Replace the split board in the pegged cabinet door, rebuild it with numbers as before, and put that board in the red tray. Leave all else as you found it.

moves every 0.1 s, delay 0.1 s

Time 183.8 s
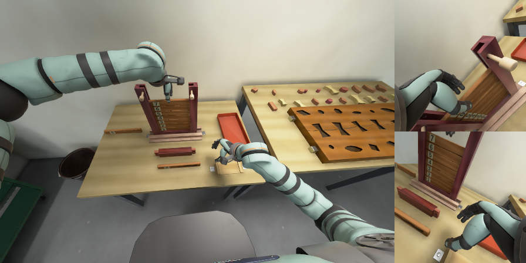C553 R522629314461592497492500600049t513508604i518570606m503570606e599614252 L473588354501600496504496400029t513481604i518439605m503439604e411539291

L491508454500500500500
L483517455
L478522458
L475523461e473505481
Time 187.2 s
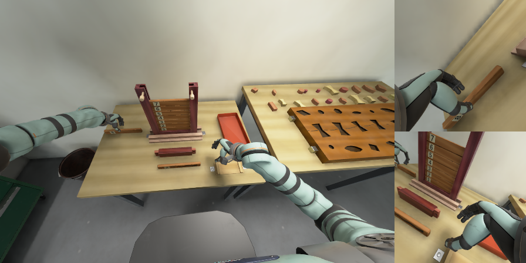C553 R522629314461592497492500600049t513508604i518570606m503570606e600614252 L397645361500600496504496400030t513482605i518440605m504440605e388565274

L500512500
L501513499
L500512499
L500510499
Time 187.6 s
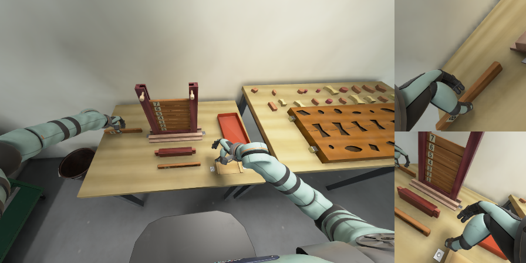C553 R522629314461592497492500600049t513508604i518570606m503570606e600614252 L397650361501600496504496400030t513482605i518440605m504440605e391569275

L501505499
hold
hold
hold
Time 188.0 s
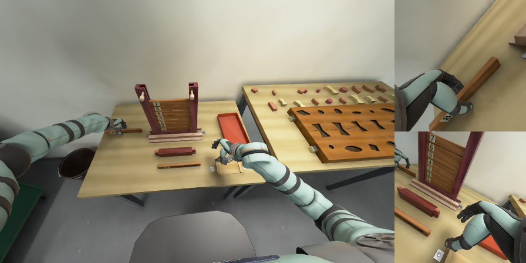C553 R522629314461592497492500600049t513508604i518570606m503570606e600614252 L397654361501600496504496400030t513482605i518440605m504440605e392572276

Lt499495501i501503501m499504501
Lt500492500i501506499m500507498
Lt500491500i501507499
Lt501490498i500507498m500507497
Lt501490498i500506499m500506498
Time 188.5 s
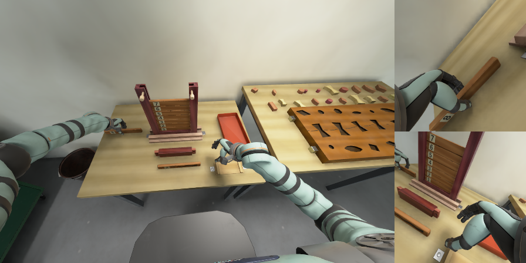C553 R522629314461592497492500600049t513508604i518570606m503570606e600614252 L397654361501600496504496400018t513476605i519445605m503445604e392572276

Lt501490498i500506499m500505498
Lt501492499i500505499m500505499
Lt501491498i499506498m500506498
Lt500489497
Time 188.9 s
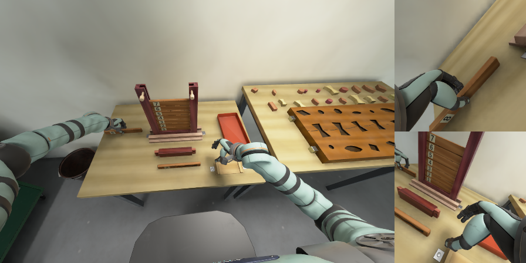C553 R522629314461592497492500600049t513508604i518570606m503570606e600614252 L397654361501600496504496400008t514470604i519449604m503449602e392572276

Lt500488496
hold
Lt500488496
L500497498
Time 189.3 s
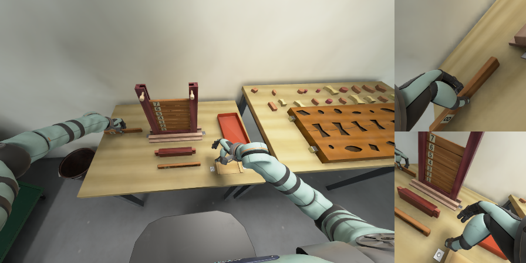C553 R522629314461592497492500600049t513508604i518570606m503570606e600614252 L397654361501600496504496400007t513470605i518449604m503450603e392572276

L500490498
L501481499
L502472498
L504466496500501500500e489476497
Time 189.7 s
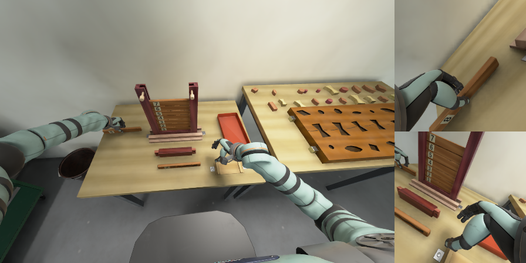C553 R522629314461592497492500600049t513508604i518570606m503570606e600614252 L397650361501600496504496400007t513470605i518449604m503451603e390569275

L511462490
L519461484
L524459480499500500500
L528457477
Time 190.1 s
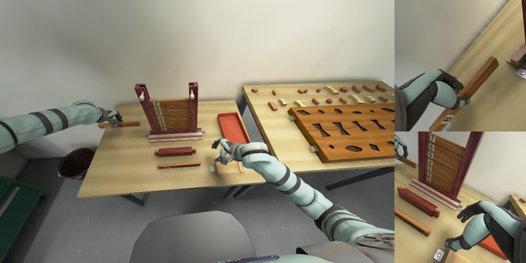C553 R522629314461592497492500600049t513508604i518570606m503570606e600614252 L401634357501600497503497400007t513470605i518449604m503451603e384557271

L529456476
L529456476498500499500
L528457476
L528457477498500500500
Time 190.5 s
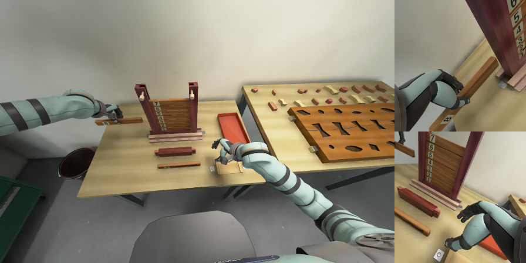C553 R522629314461592497492500600049t513508604i518570606m503570606e600614253 L413616347501600496504496400007t513470605i518449604m503451603e379545265

L528457477e500475494
L529457477
L529456476498500500500
L529457476
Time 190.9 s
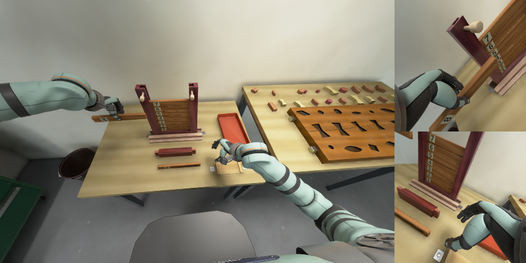C553 R522630314461592497492500600049t513508604i518570606m503570606e600614253 L425598338501600495504495400007t513470605i518449604m503451603e378535261

L529457478
L530457480498500500500
L534459488
L539464500
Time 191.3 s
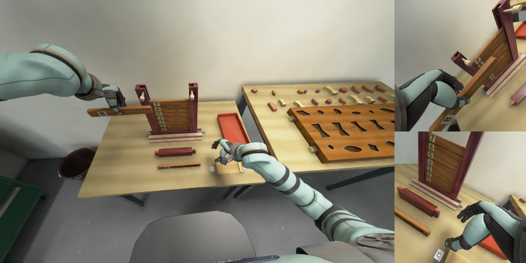C553 R522630314461592497492500600049t513508604i518570606m503570606e600614253 L438580328501600493504493400007t513470605i518449604m503451603e380525261

L540474517498500500500
L539485531
L536493539
L533497542500500499500
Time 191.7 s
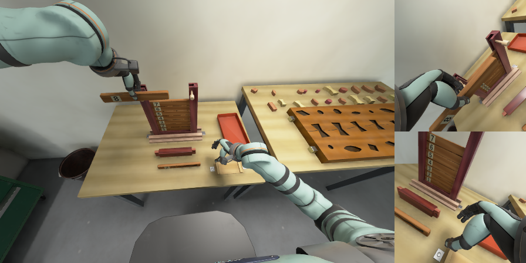C553 R522630314461592497492500600049t513508604i518570606m503570606e599614253 L454568335500600491504491401007t513470605i518449604m503451603e393519274

L531499540
L528499537500500500500
L521499528
L514499518
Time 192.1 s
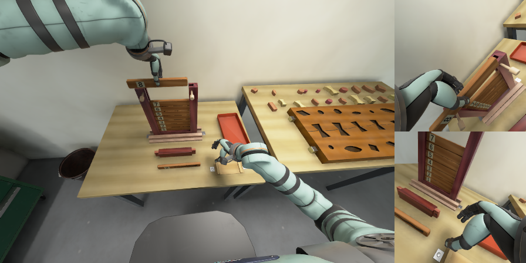C553 R522630314461592497492500600049t513508604i518570606m503570606e599614252 L468568353500599489505489401007t513470605i518449604m503451603e411522287

L506499508
hold
hold
hold
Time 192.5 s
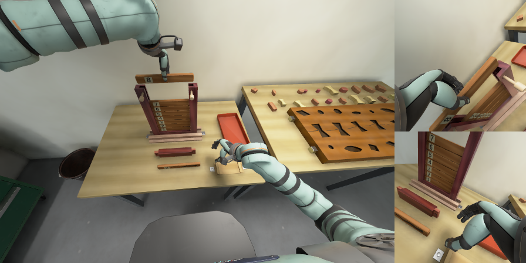C553 R522630314461592497492500600049t513508604i518570606m503570606e599614252 L472568358500599489504489401007t513470605i518449604m503451603e416523290

hold
hold
L499499499
L498499499
hold
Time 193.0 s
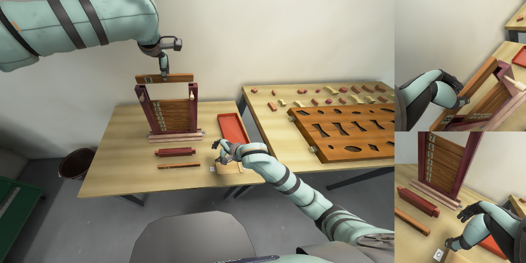C553 R522630314461592497492500600049t513508604i518570606m503570606e599614252 L472568358501599489504489401007t513470605i518449604m503451603e416523290

hold
hold
L500502500500502499500
L500507500501504498500
L499509500501503499500e498504501
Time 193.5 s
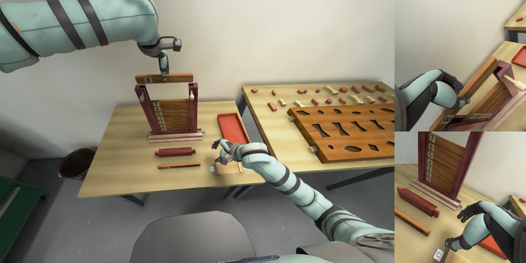C553 R522630314461592497492500600049t513508604i518570606m503570606e599614252 L472569358501599489503489401007t513470605i518449604m503451603e415524290

L499508499500502499500e499504501
L500507499
L500506499
L500503498
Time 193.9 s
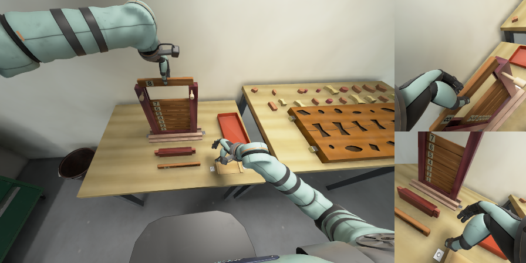C553 R522629314461592497492500600049t513508604i518570606m503570606e599614252 L472573358502599490499490401007t513470605i518449604m503451603e414526290

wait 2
L499498499
hold
L500501499
L500505499
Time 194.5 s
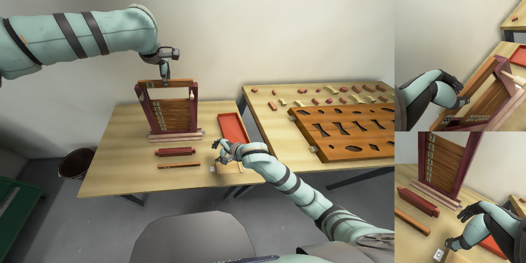C553 R522629314461592497492500600049t513508604i518570606m503570606e599614252 L472574358502599490499490401007t513470605i518449604m503451603e414526290

L500510499
L499514499
L499517499
L500519499
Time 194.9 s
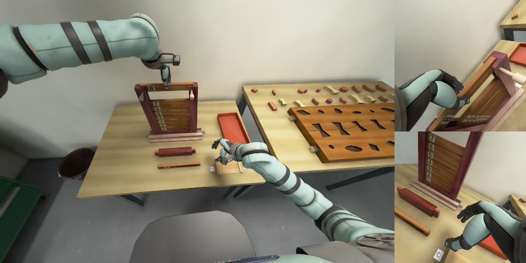C553 R522629314461592497492500600049t513508604i518570606m503570606e599614252 L472579359502599490499490401007t513470605i518449604m503451603e414529291

L500518498
L499515498
L499511499
L500507499
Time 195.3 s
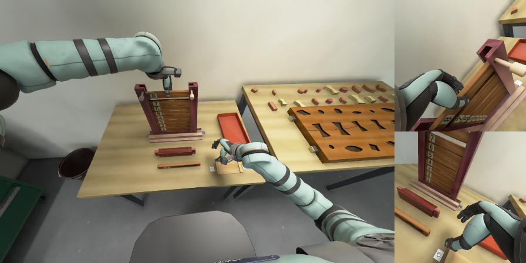C553 R522629314461592497492500600049t513508604i518570606m503570606e599614252 L472587358502599490499490401007t513470605i518449604m503451603e413533291

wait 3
Lt500494498i500503499m500502499
Lt499500500i500501500m500501500
Lt500501500i500499500m500499500
Lt500501500i500498500m500498500
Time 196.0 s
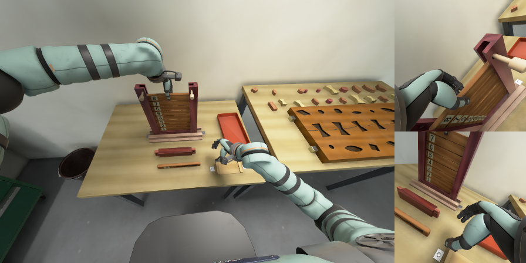C553 R522629314461592497492500600049t513508604i518570606m503570606e599614252 L472589359502599490499490401009t513471605i518449604m503450603e413534292

Lt500502500i500497500m500497500
Lt500502500i500497500m500497500
Lt500511500i500490501m500490502
Lt500516499i500484501m500484502
Lt500517499i500483501m500483502
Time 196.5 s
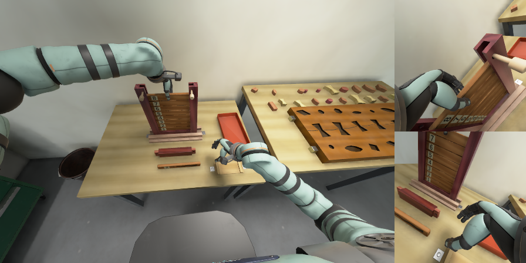C553 R522629314461592497492500600049t513508604i518570606m503570606e599614252 L472589359502599490499490401017t513474605i518444604m503446603e413534292

Li500489501m501489501
Li500496500m501496500
Li500501500
hold
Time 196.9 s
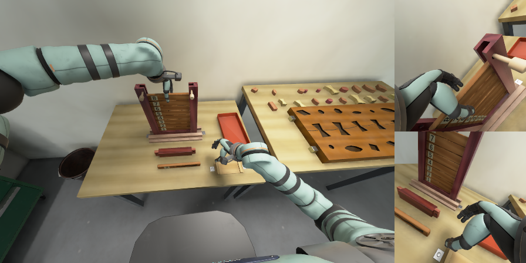C553 R522629314461592497492500600049t513508604i518570606m503570606e599614252 L472589359502599490499490401048t513490604i518428606m503430605e413534292

hold
Lm500499500
hold
R496500501 L500494498
R490502503 L500486498
R480505507 L499479495
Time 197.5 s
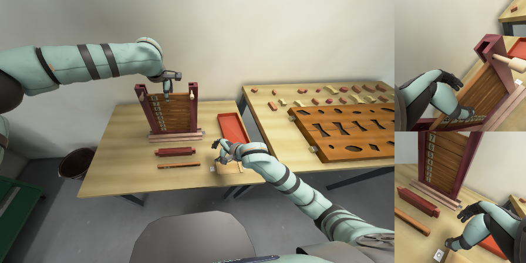C553 R521629314461592497492500600049t513508604i518570606m503570606e599614253 L472589358502599490499490401049t513491604i518430605m504430605e413534292

R469509513 L500475488
R462512516 L500483476
R458514517 L500498461500499499500
R457514517 L497517459501499497500
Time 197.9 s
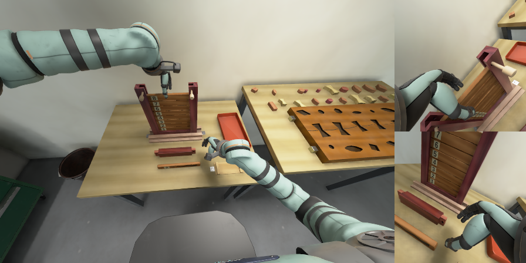C553 R509634320461592497492500600049t513508604i518570606m503570606e587618259 L472581353502599490499490400049t513491604i518430605m504430605e411528289

R459513516 L493535469501498494500
R466510513e472498517 L490546479501498491500
R476507510 L489550483502498491500
R487504506 L489550484503498491500
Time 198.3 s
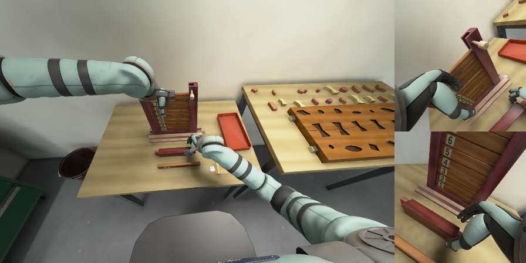C553 R492640327462592497491500600049t513508604i518570606m503570606e572619267 L470594340511599493501493400049t513491604i518430605m504430605e401534285

R495500501 L489549484503498491500e481535489
L490549484502497491500
L489549484502497491500
L489548485503498491500
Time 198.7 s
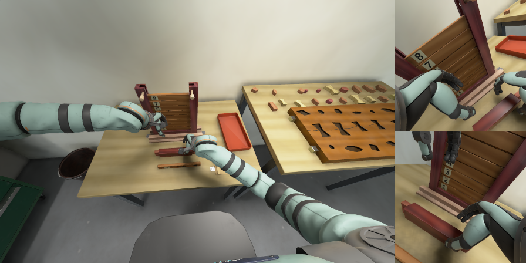C553 R488642328461592497492500600049t513508604i518570606m503570606e569619268 L466617333525597497505496400049t513491604i518430605m504430605e392550280

L490546486503498492500
L492538488503498494500
L494526491502499496500
L497515494501499497500e498511494
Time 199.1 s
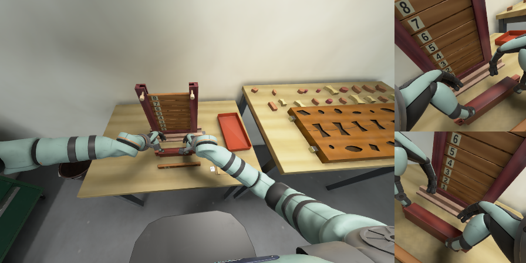C553 R488642328461592497492500600049t513508604i518570606m503570606e570619268 L462637327536593502507499400049t513491604i518430605m504430605e387568271

hold
hold
hold
hold
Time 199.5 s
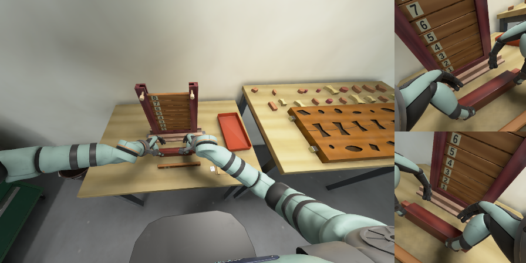C553 R488641328461592497492500600049t513508604i518570606m503570606e569619268 L461642326539592503508500400049t513491604i518430605m504430605e386570269

hold
hold
R502499499 L501498500
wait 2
L501499499
hold
R501499500 L501499499
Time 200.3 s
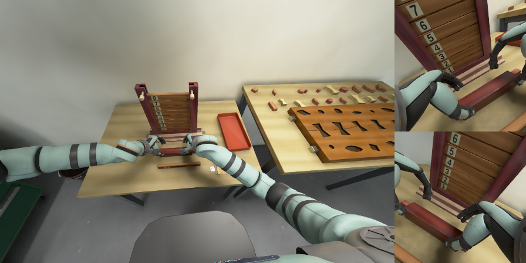C553 R488642328461592497492500600049t513508604i518570606m503570606e570619268 L461641326539592503508500400049t513491604i518430605m504430605e386570270

R501504500 L501504499
R501510499 L501511500500501500500
R501514499500501500500 L501514500
R501516500 L501516499
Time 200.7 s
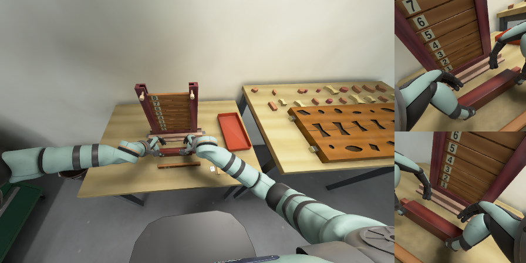C553 R488644328461592497492500600049t513508604i518570606m503570606e570619268 L461644326539592503507500400049t513491604i518430605m504430605e387572270

R501514499500500500500 L501515499
R501511499 L501512499
R501506499 L500505499
hold
